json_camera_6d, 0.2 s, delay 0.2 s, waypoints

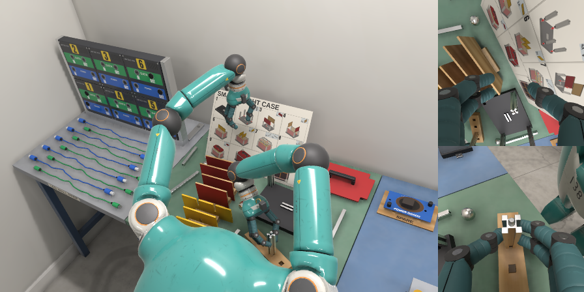R 162 295 1218, 43 90 -6, -85 38 -36, 13, tips 0 -15 145, 12 15 146, -12 15 146. L 81 -94 1441, 12 75 65, 86 -40 31, 45, tips 0 32 145, 12 -30 146, -12 -30 146. Base. Camera 1124, -12 -75 -65
{"right": {"position": [0.162, 0.295, 1.218], "rotation": [0.301, -0.200, -0.932, -0.854, 0.379, -0.357], "gripper": 0.013, "thumb": [0.000, -0.015, 0.145], "index": [0.012, 0.015, 0.146], "middle": [-0.012, 0.015, 0.146]}, "left": {"position": [0.081, -0.094, 1.441], "rotation": [-0.496, -0.524, 0.692, 0.860, -0.404, 0.310], "gripper": 0.045, "thumb": [0.000, 0.032, 0.145], "index": [0.012, -0.030, 0.146], "middle": [-0.012, -0.030, 0.146]}, "base": [0.000, 0.000, 0.000]}

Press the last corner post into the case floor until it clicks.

{"right": {"position": [0.158, 0.270, 1.200], "rotation": [0.301, -0.201, -0.932, -0.854, 0.379, -0.357], "gripper": 0.000, "thumb": [0.000, 0.019, 0.124], "index": [0.012, -0.012, 0.133], "middle": [-0.012, -0.010, 0.133]}, "left": {"position": [0.081, -0.094, 1.441], "rotation": [-0.486, -0.530, 0.695, 0.866, -0.398, 0.302], "gripper": 0.045, "thumb": [0.000, 0.032, 0.145], "index": [0.012, -0.030, 0.146], "middle": [-0.012, -0.030, 0.146]}, "base": [0.000, 0.000, 0.000]}
